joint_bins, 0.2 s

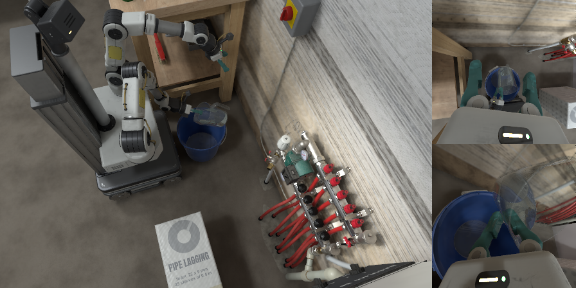R joints -76 62 -18 115 -92 48 123, 394 39 367, 86 -27 -44, 16 -68 72, 4. L joints -25 5 -11 101 2 40 -2, 523 56 705, 54 -15 -83, -26 -97 0, 72. Torso joints 202. Camera 174 -757 1705, 17 40 -90, 95 -31 4

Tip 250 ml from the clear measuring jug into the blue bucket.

130 129 130 129 123 132 133 1 128 128 128 128 128 129 128 255 127
